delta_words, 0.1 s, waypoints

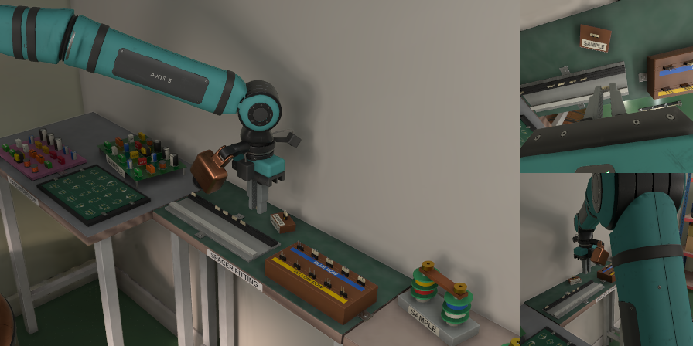R 1 675 1152, 0 100 0, 69 0 -73, 14. Base. Camera 764, 0 46 89, 100 -1 0

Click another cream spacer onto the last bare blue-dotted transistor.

R right 57 down 1 near 56 tipaway 0 close 6 B500500500
